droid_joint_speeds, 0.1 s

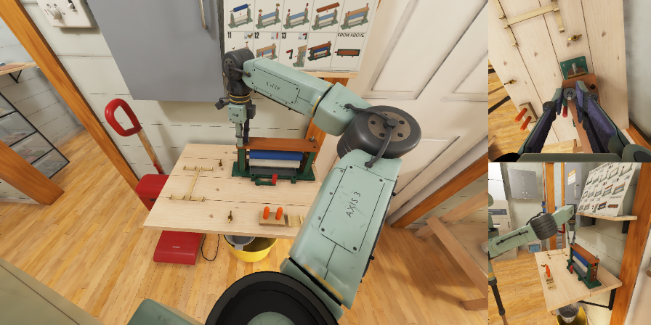R joints 23 112 -81 90 -68 99 -21, 694 218 184, 0 -2 -100, 100 3 0, 20. Torso joints 606. Base. Head 21 43. Camera 233 30 540, 68 26 -69, 36 -93 0

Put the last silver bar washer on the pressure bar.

[-0.02, 0.03, -0.03, 0.02, -0.04, 0.00, 0.03, 0.74, -0.001, 0.000, 0.000, 0.00, 0.00, 0.00]
